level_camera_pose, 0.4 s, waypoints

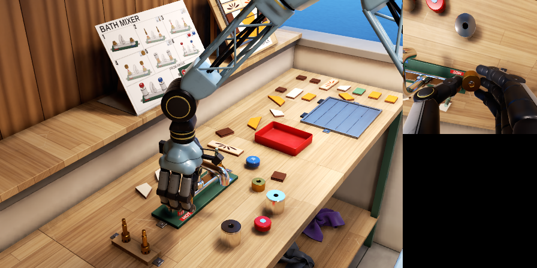R -53 702 917, -1 100 0, -44 0 -90, 36, tips 0 -28 176, 30 22 177, 0 31 179, -30 22 177. Camera 820, -1 49 87, 100 2 0
R487676479499600500456500410036t500500500i500500500m500500500r500500500

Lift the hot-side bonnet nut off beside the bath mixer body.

R489682472500600500407500464020t500507498m500488497
